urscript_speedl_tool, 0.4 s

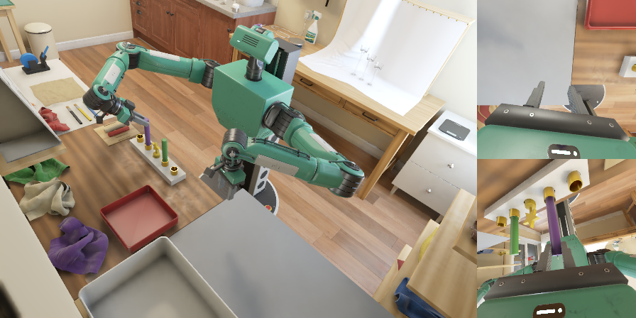R -281 751 990, 69 64 33, -42 -1 91, 20. L 65 755 661, -1 100 0, -57 0 82, 48. Base. Camera 1727, 10 67 74, 99 -14 0

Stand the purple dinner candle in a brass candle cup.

speedl(in_tool([0.014, 0.000, 0.010, 0.00, 0.00, 0.00]), a=5) # right
rq_move(226) # right
speedl(in_tool([-0.001, 0.000, 0.000, 0.00, 0.00, 0.00]), a=5) # left
rq_move(144) # left
set_base([0.000, 0.000, 0.000])
